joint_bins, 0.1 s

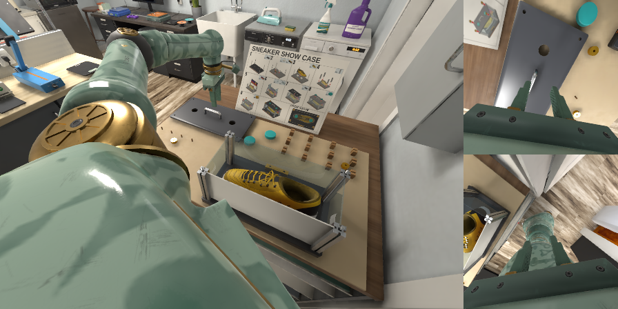R joints 120 37 -82 136 157 -111 147, 262 -121 1187, 0 0 -100, -17 -99 0, 38. L joints 103 80 -112 62 128 -92 -43, 397 656 991, 1 -3 -100, -78 -63 1, 40. Torso joints 379. Base. Head 57 49. Camera 94 66 1412, 35 55 -76, 84 -54 0

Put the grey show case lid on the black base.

128 128 128 128 128 128 128 88 118 120 129 109 133 132 107 92 128 128 128 128 128 128
